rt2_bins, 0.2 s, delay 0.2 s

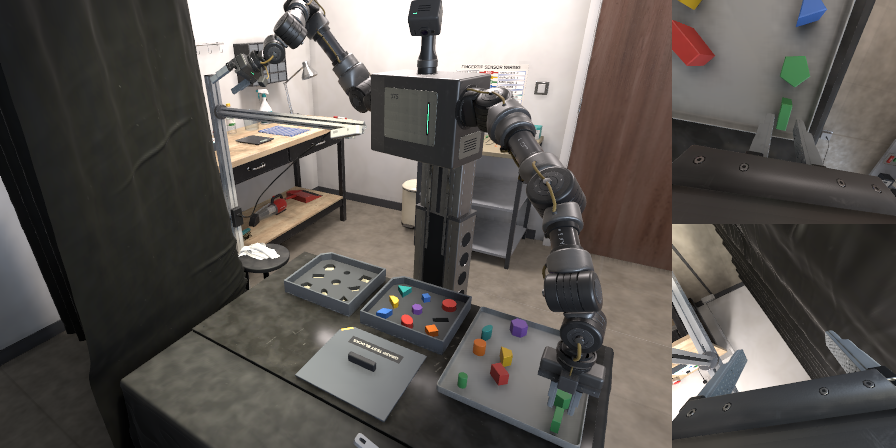R 529 -471 657, 60 -62 -50, 80 44 41, 110. L 444 698 67, 0 -1 -100, -24 97 -1, 28. Base. Camera 1201 874 815, -58 -69 -43, -75 66 -4

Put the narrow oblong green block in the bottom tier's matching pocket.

0 128 128 128 128 128 128 0 128 128 128 128 128 128 191 128 128 128
